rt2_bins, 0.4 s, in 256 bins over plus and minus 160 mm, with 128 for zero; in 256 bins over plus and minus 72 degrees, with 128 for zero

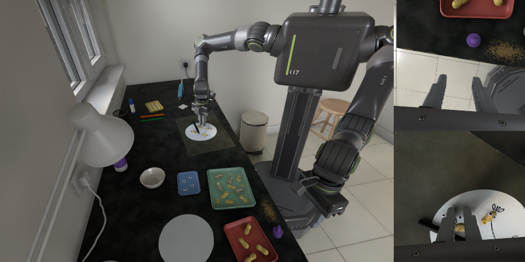R 189 -474 14, 1 0 -100, 27 96 0, 12. L 638 54 103, 6 -3 -100, -76 -65 -2, 39. Camera 1056 -58 632, -73 -38 -57, -43 90 -5

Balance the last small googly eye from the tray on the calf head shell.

0 128 128 128 129 129 128 238 128 128 128 128 128 128 165
